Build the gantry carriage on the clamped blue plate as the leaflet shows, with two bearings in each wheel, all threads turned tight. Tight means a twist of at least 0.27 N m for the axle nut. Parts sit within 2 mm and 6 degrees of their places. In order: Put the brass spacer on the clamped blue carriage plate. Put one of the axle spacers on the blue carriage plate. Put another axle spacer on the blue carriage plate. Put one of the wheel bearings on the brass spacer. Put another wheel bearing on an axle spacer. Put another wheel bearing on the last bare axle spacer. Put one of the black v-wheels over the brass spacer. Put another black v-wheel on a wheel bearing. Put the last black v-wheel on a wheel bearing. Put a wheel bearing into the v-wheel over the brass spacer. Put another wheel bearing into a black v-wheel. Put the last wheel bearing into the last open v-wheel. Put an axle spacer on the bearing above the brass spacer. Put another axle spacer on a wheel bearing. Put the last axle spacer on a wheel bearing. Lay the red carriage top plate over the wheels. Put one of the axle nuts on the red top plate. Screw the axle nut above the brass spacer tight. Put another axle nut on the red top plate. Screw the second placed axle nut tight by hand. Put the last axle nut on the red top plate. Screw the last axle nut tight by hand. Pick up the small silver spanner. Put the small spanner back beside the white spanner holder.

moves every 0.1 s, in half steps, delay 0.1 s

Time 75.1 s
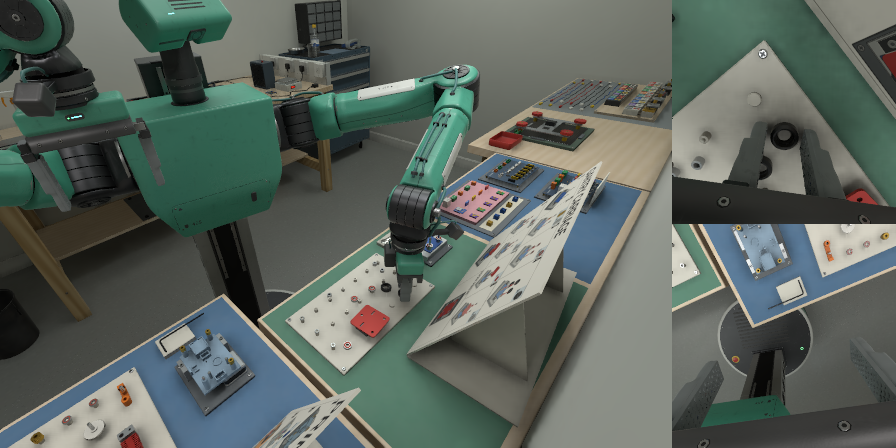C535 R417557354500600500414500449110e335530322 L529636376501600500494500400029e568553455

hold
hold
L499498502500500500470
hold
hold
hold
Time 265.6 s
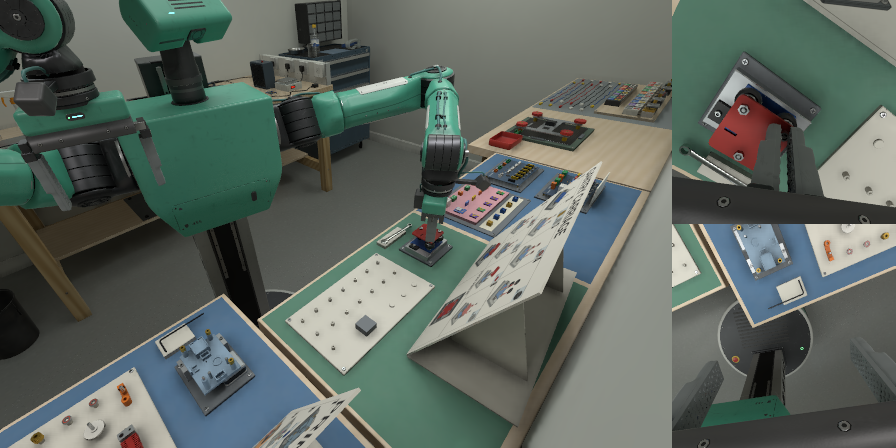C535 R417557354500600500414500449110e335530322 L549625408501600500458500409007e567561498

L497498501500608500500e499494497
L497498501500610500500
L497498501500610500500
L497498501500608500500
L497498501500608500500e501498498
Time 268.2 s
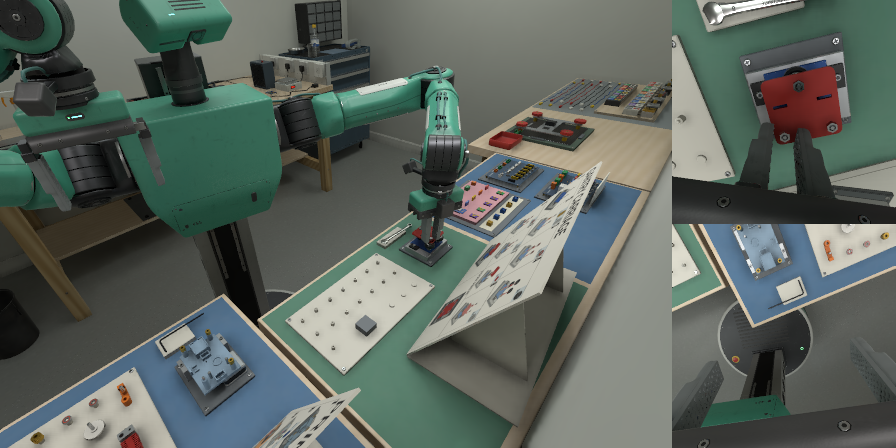C535 R417557354500600500414500449110e335530322 L549625408500600500594500535018e567561498

L495482504500496500500
L492480512498484499500
L484484523500466500500
L480488532500452500500
L478492536500442500500
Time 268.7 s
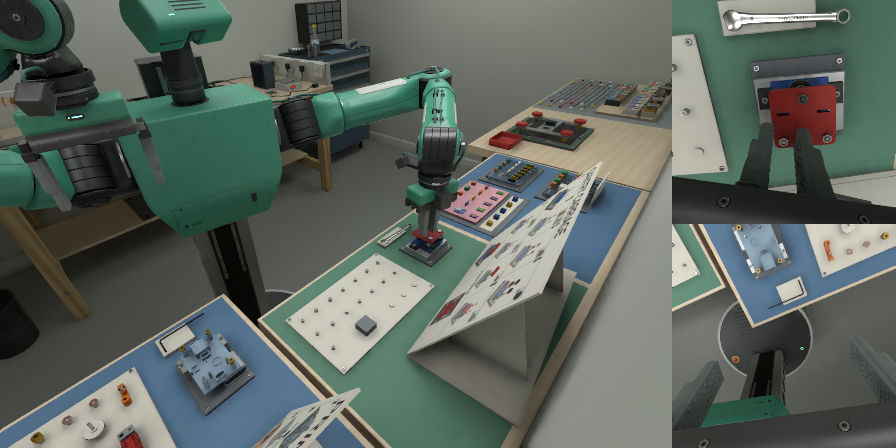C535 R417557354500600500414500449110e335530322 L546621412500600500583500556018e566563503

L478496536500434500500
L477498533500426500500
L477500533502422501500
L476500535502420501500
L477502533500420500500
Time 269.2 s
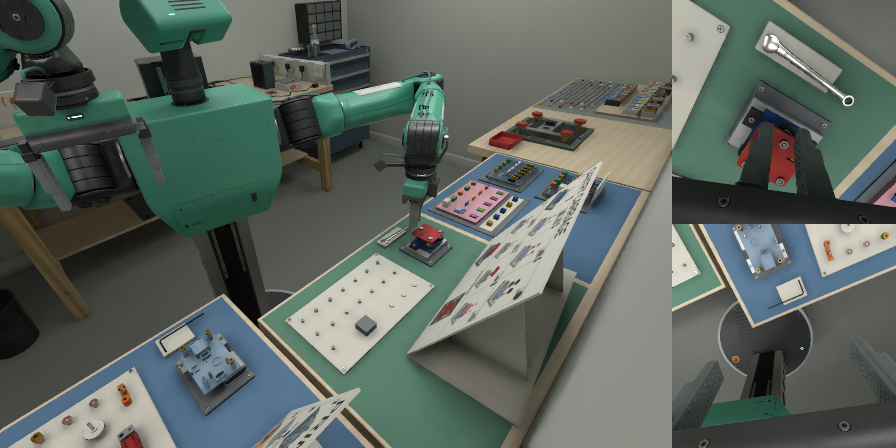C535 R417557354500600500414500449110e335530322 L541621421500600500527500596018e563568511

L479506534500420500500
L480512532500422500500
L481518528500426500500
L485524521500432500500
L489530516502440501500
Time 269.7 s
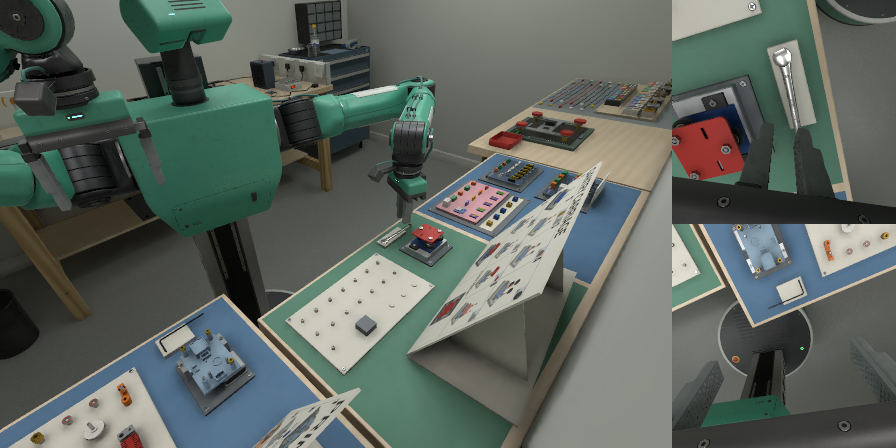C535 R417557354500600500414500449110e335530322 L536625428500600499463501593018e560572518

L493532510500452500500
L494526505500468500500
L496516502500482500500
L497506501
hold
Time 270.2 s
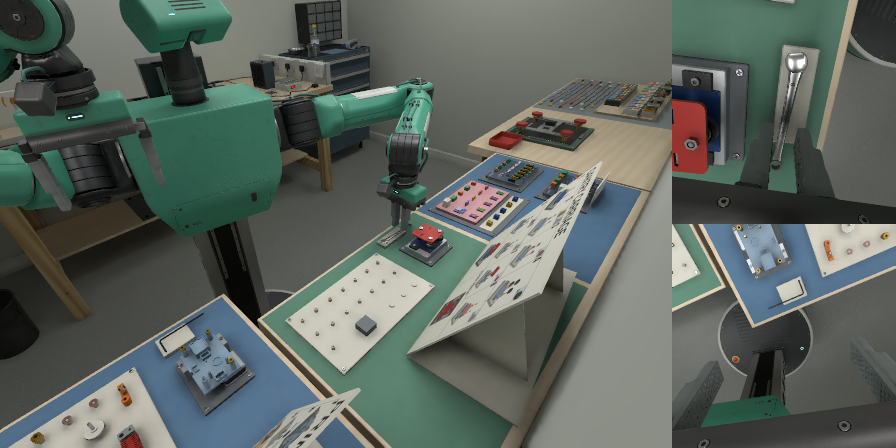C535 R417557354500600500414500449110e335530322 L535632430500600500434500575018e559573520

hold
L499506502
L500516500
L497518501
L497514501
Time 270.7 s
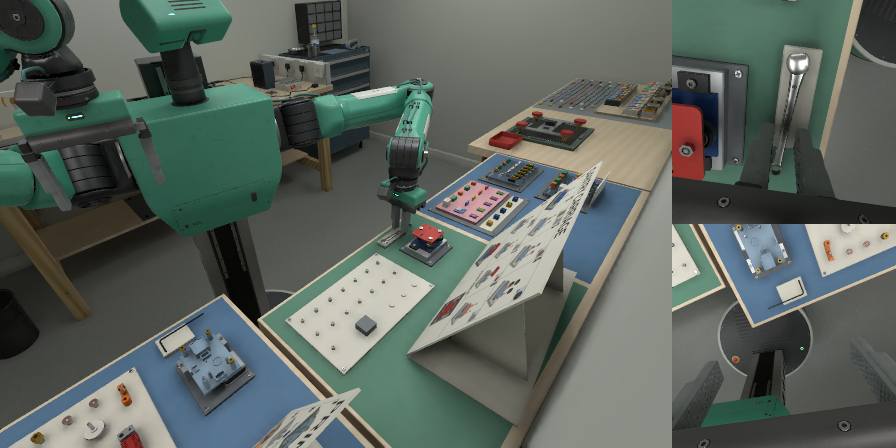C535 R417557354500600500414500449110e335530322 L535634430500600500434500576018e559573520

L497508501
hold
hold
L499498502500500500481
hold
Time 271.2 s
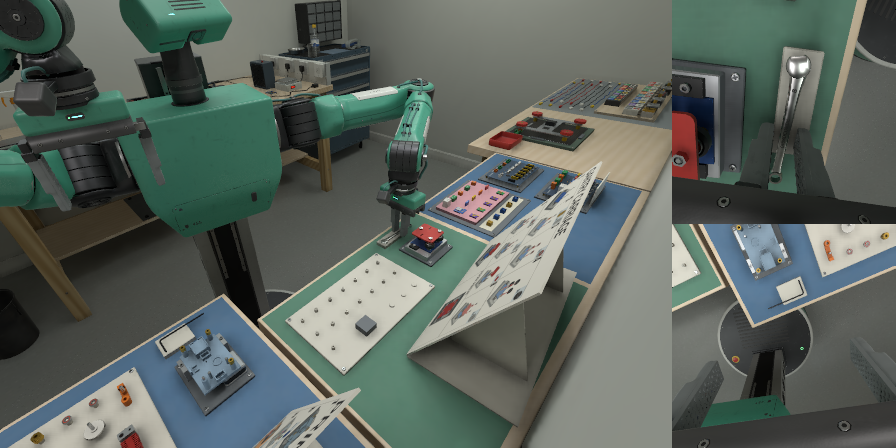C535 R417557354500600500414500449110e335530322 L535636430500600500435500576017e559573520

hold
hold
L497496501
L497482501
L498466499500498500500
L501442491500488500500
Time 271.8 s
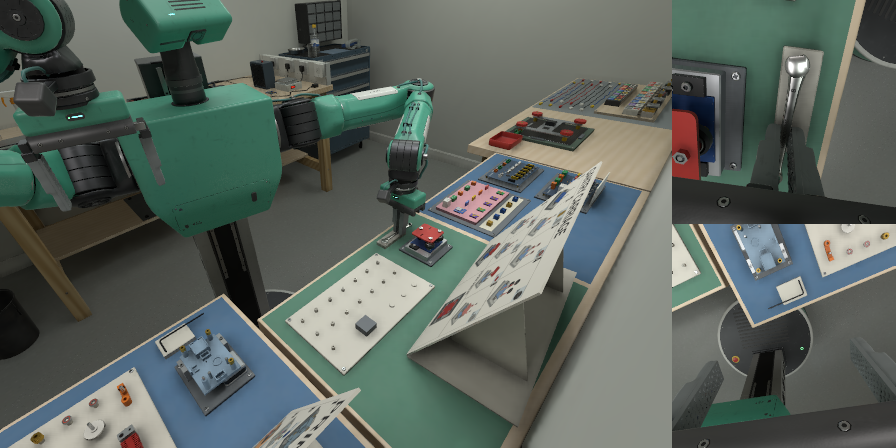C535 R417557354500600500414500449110e335530322 L535634430500600500434500575007e559573520

L504426476500478500500
L511438452500472500500
L518464432500468500500
L519486423500466500500
L518500428500468500500e524466424
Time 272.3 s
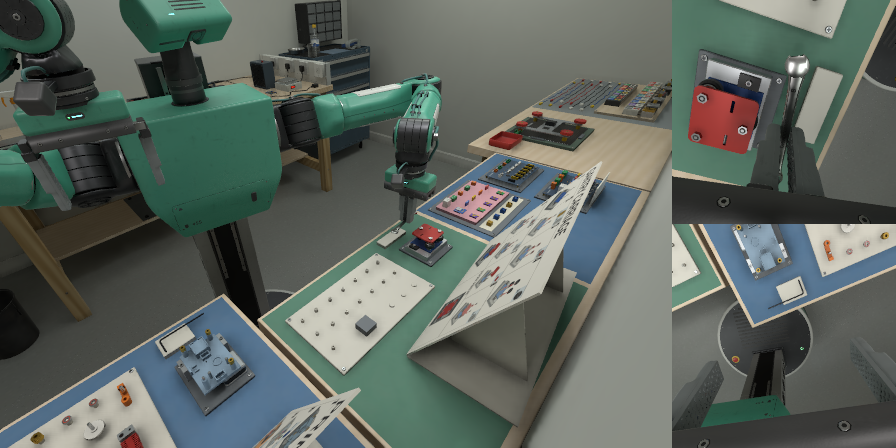C535 R417557354500600500414500449110e335530322 L539620418500600500418500558007e565566505

L513508450498476499500
L506510477498484499500
L500508493498492499500
hold
L499498502
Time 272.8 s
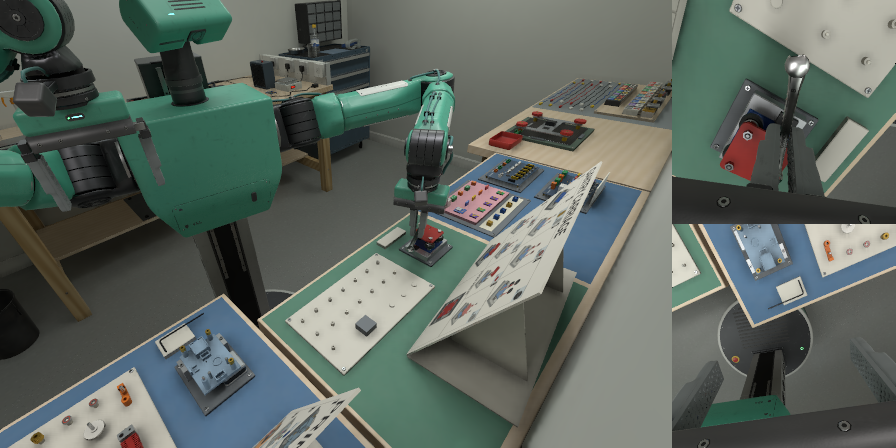C535 R417557354500600499414500449110e335530322 L541622409500600500410500543007e567563498

hold
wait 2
L497502501
L497506501500502500500
L499508502
L499506502
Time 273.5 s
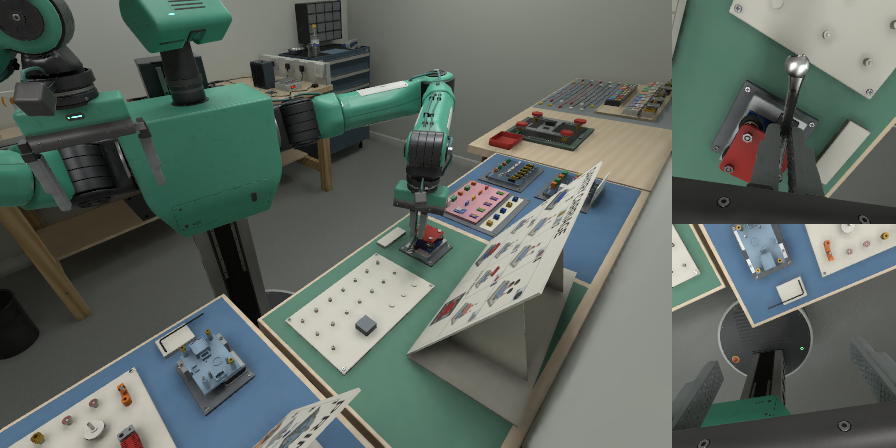C535 R417557354500600500414500449110e335530322 L541624409500600500410500544007e567564498

hold
hold
hold
L497500501
L496502502500502500500
L495500504500510500500
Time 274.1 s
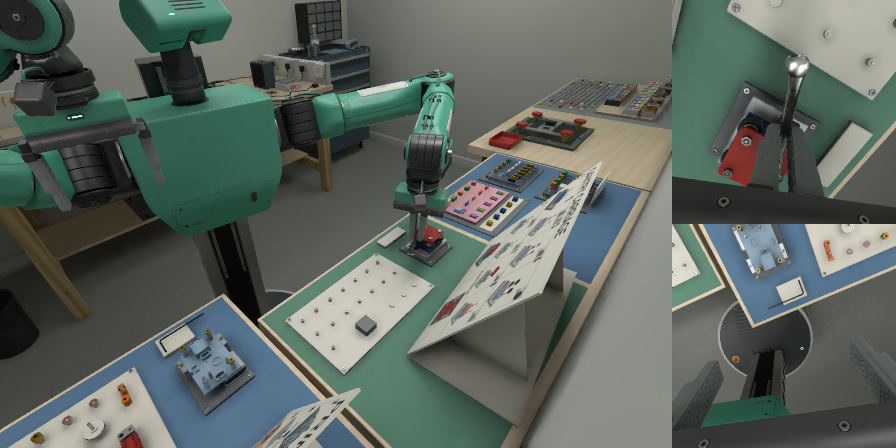C535 R417557354500600500414500449110e335530322 L541625409500600500410500544007e567564498

L491498506500522500500
L488498506500530500500
L487498508500532500500
L489498509500532500500
L489498509500530500500
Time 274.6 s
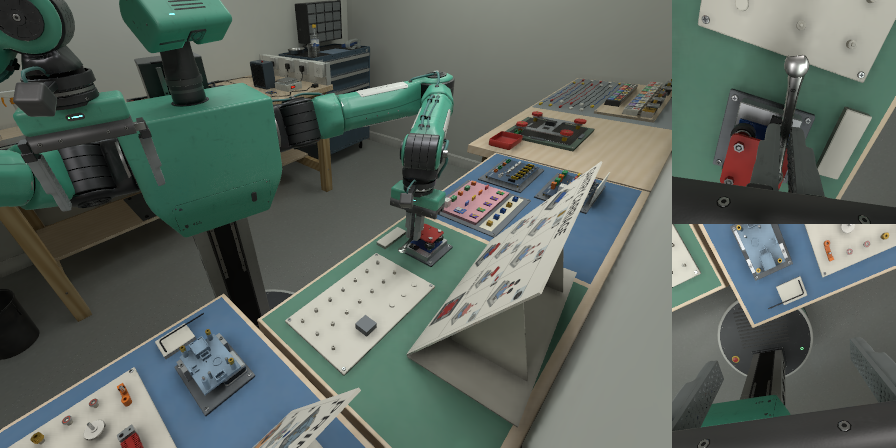C535 R417557354500600500414500449110e335530322 L539625410500600500423500563007e567565498

L490498508500526500500
L493498507500520500500
L494498505500512500500
hold
hold
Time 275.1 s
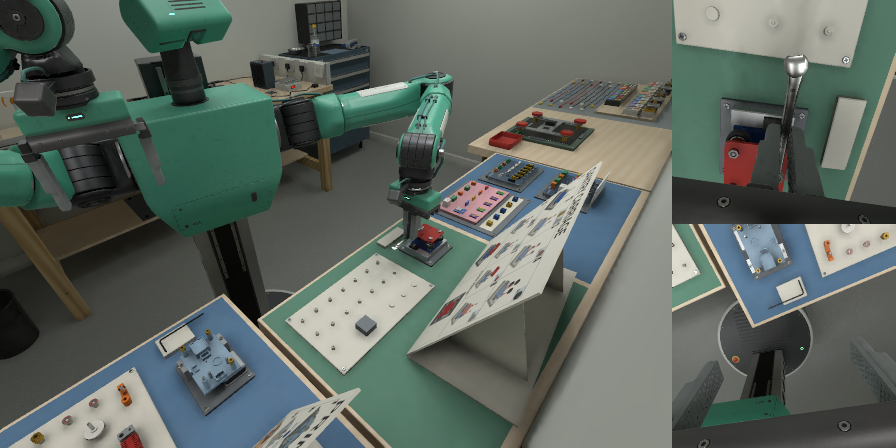C535 R417557354500600500414500449110e335530322 L538625411501600500434500575007e567565499

L500498500500490500500
L502496497500478500500
L505486496500480500500
L507478497500484500500e499486497
L518476498500470500500
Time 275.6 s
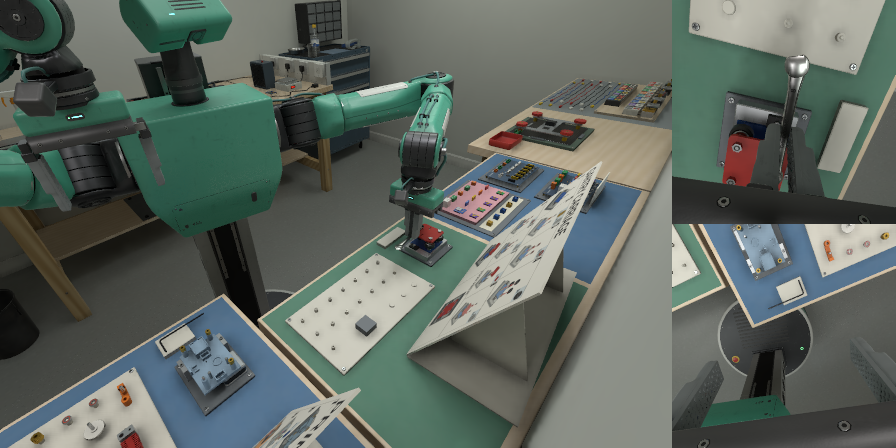C535 R417557354500600500414500449110e335530322 L539623410500600500424500565007e567564499

L531482497500452500500
L539488496500440500500
L541494494500430500500
L541496494500424500500
L539498496500420500500
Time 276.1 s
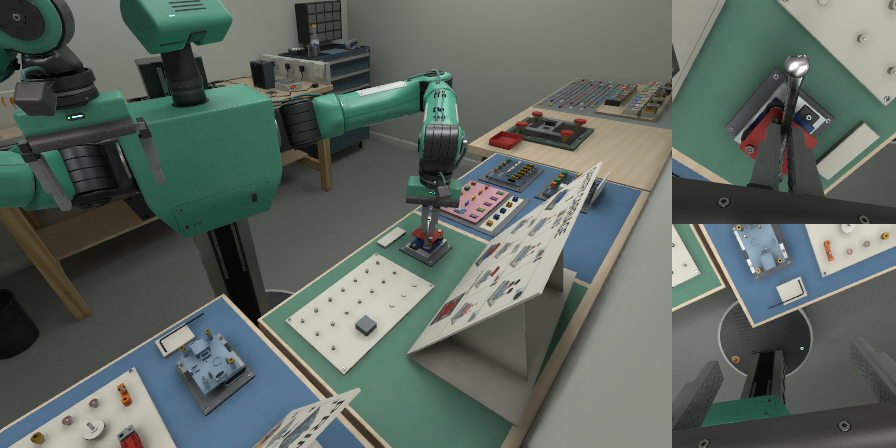C535 R417557354500600500414500449110e335530322 L549620409500600500402500519007e567564500

L539498496499420497500e501494496
L539498496499422497500
L538500495500428500500
L538504495500436500500
L529508496498452499500
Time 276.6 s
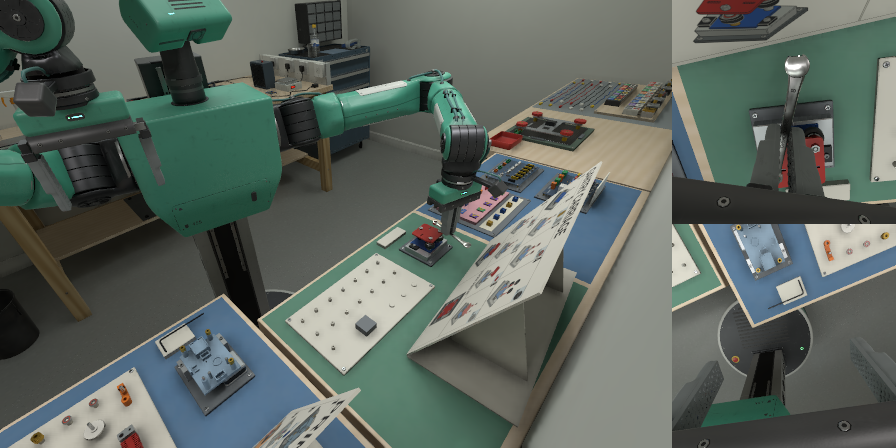C535 R417557354500600500414500449110e335530322 L561621407500600500417500445007e567564500

L516510499498468499500
L504506501500484500500
L500500500
hold
hold
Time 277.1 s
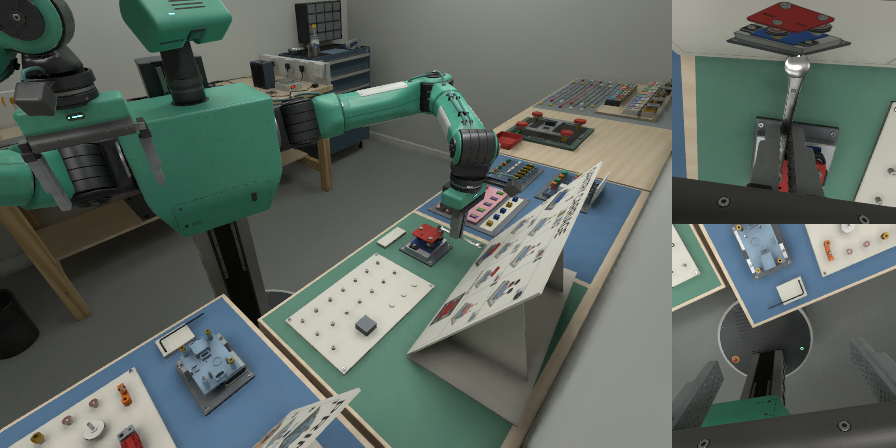C535 R417557354500600500414500449110e335530322 L564622407500600500426500433007e567565500

L497500501
L497504501
L497506501
L497506501
L497504501
hold
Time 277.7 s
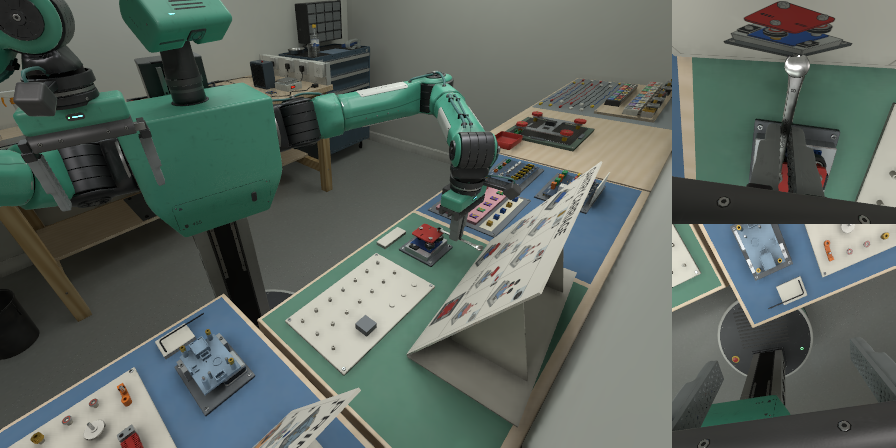C535 R417557354500600500414500449110e335530322 L564624407500600500426500433007e567565499

hold
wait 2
L497498501500504500500
L494500498500512500500
L491498496500522500500
L489498495500530500500e502490487
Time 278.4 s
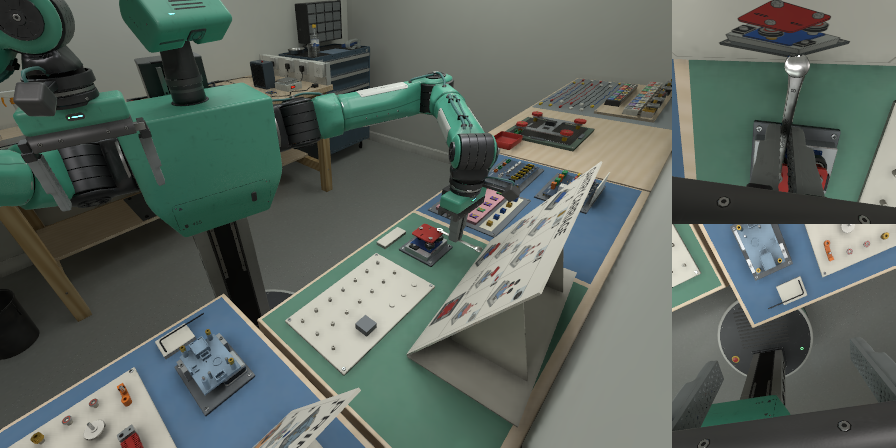C535 R417557354500600500414500449110e335530322 L563625406500600500422500438007e567565499

L487498494500534500500
L486498495498534499500
L486498495500532500500
L488498496500526500500
L490498498500520500500
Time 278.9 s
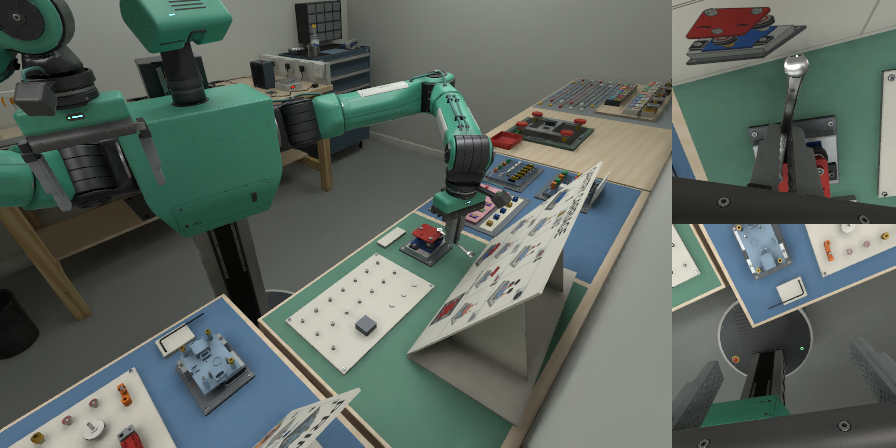C535 R417557354500600500414500449110e335530322 L561625405500600500407500462007e568564497

L493498500500512500500
hold
hold
L501498503500490500500
L505496503500480500500
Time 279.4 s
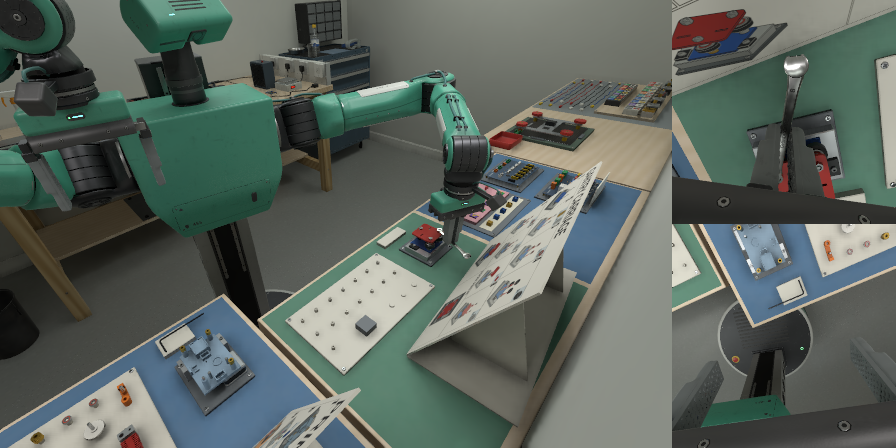C535 R417557354500600500414500449110e335530322 L560625404500600500405500468007e568564497

L501486503
L493478500500502500500
L478478492500524500500
L464482485500546500500
L455488481500562500500e505482472
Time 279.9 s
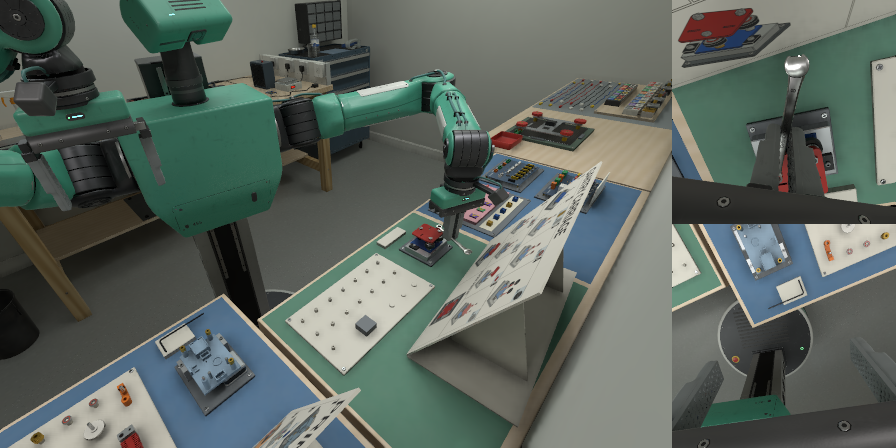C535 R417557354500600499414500449110e335530322 L558621404500600500404500472007e568563495

L452494481500568500500
L454498483500568500500
L455504484500564500500
L467508487500548500500
L480510494500532500500
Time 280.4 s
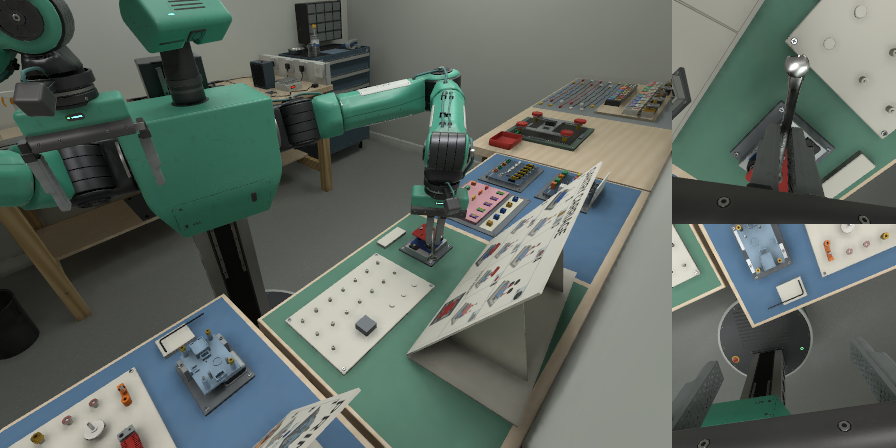C535 R417557354500600500414500449110e335530322 L547621399500600500404500528007e569560489

L491506499500516500500
hold
hold
L499502502500498500500
L501506503
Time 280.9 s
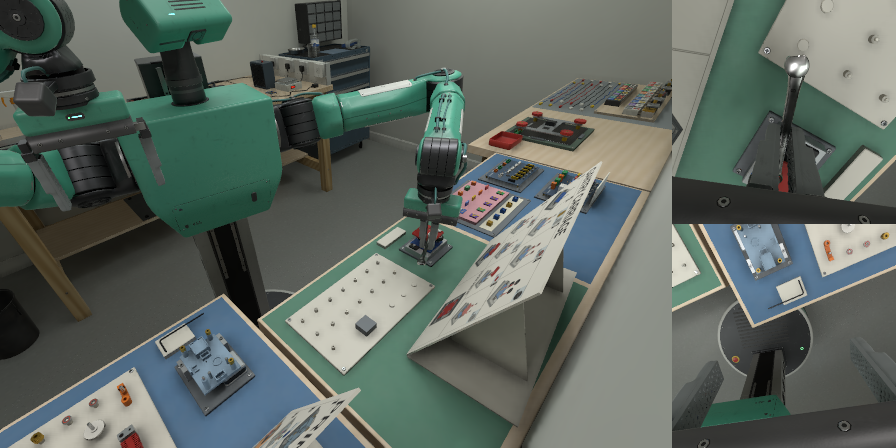C535 R417557354500600500414500449110e335530322 L545622398500600501409500542007e569561487

L501508503500498500500
L499508502
hold
hold
hold
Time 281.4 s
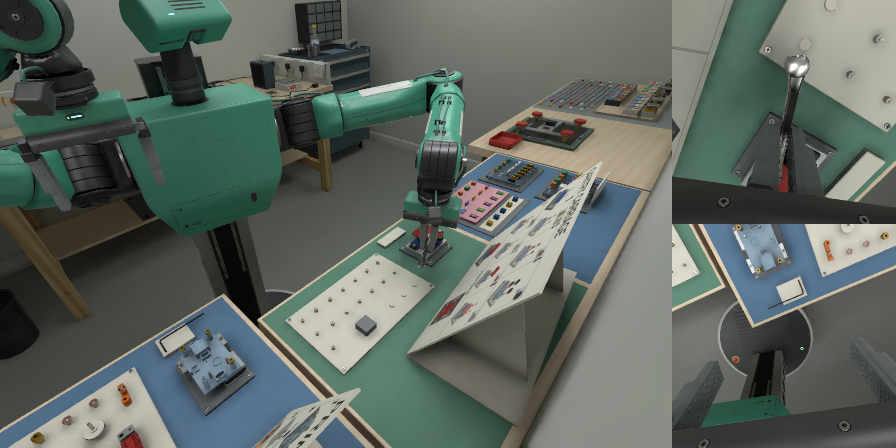C535 R417557354500600500414500449110e335530322 L545624398501600501409500541007e569561487

L497500501497504501500
L497496501497506501500
L497498501
L497500501500502500500
L497502501
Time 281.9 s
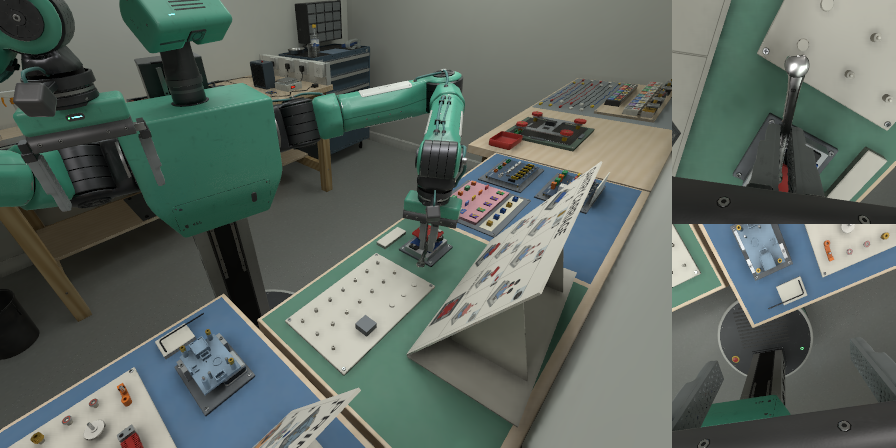C535 R417557354500600500414500449110e335530322 L545624398500600500410500544007e569561487

L499502502
L499502502
hold
hold
hold
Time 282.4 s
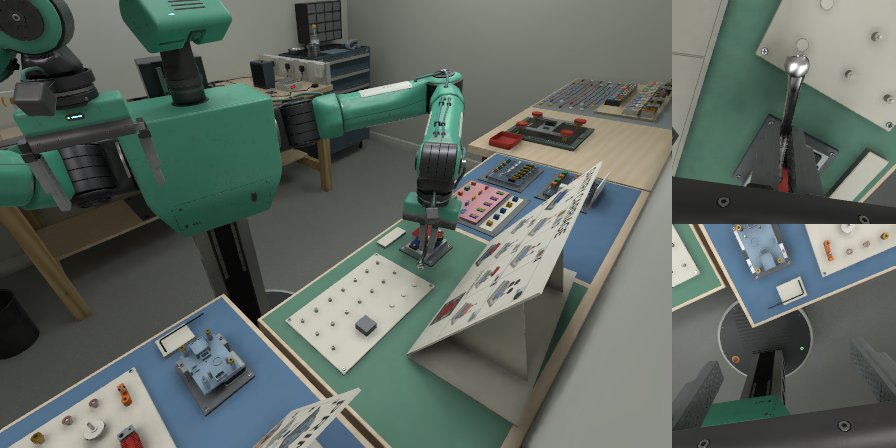C535 R417557354500600500414500449110e335530322 L545625398500600500410500544007e569562487

hold
L497498501500502500500
L493498503500512500500
L491498506500522500500
L490498508498528499500e499496502
L488498506500532500500e501496503
L489498509500532500500e499496502
